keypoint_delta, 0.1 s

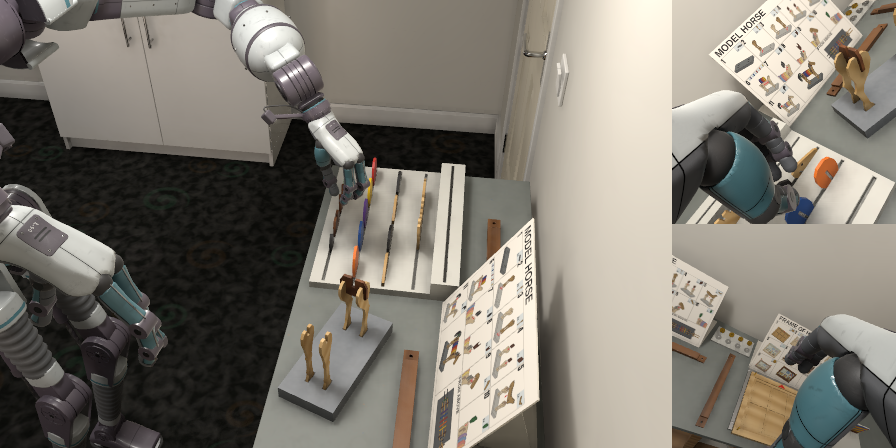R -279 620 551, 1 100 0, 95 -1 -30, 119, tips 21 -14 152, 30 130 154, 6 130 155. L -6 978 1248, 3 100 -3, -78 4 62, 15, tips 21 -40 154, 33 -76 155, 9 -76 154. Base. Camera 1152, -1 65 76, 100 2 0

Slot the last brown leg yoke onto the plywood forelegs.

R500500500500500499500500499t500500500i500500500m500500500 L495516533493500499509500508t500500500m500500500 B500500500
